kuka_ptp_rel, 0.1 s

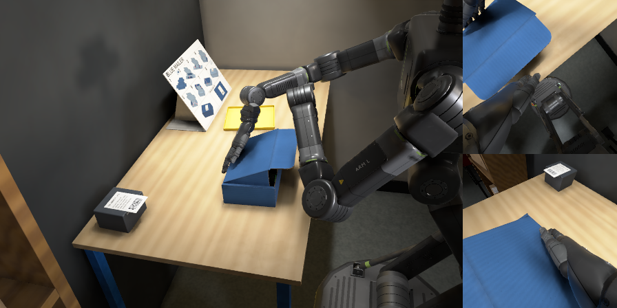R joints 59 22 -71 68 80 -64 19, 496 -35 880, -50 21 -84, 80 48 -36, 29, tips 55 104 75, 27 143 97, 4 153 102, -18 144 98, -40 123 85. L joints 39 11 -54 111 61 -115 78, 245 -31 959, -77 -12 -63, -64 12 76, 29, tips 55 -104 75, 27 -143 97, 4 -153 102, -17 -145 97, -40 -123 85. Torso joints 383. Base. Camera 186 975 1649, 29 -77 -57, -95 -30 -9

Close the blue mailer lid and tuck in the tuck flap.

R: PTP_REL {A1 0.07, A2 0.02, A3 0.08, A4 -0.24, A5 0.46, A6 -0.38, A7 -1.14}
R: GRIP(29.6)
L: PTP_REL {A1 3.45, A2 -0.03, A3 -0.25, A4 -2.53, A5 5.46, A6 0.73, A7 1.54}
L: GRIP(29.3)
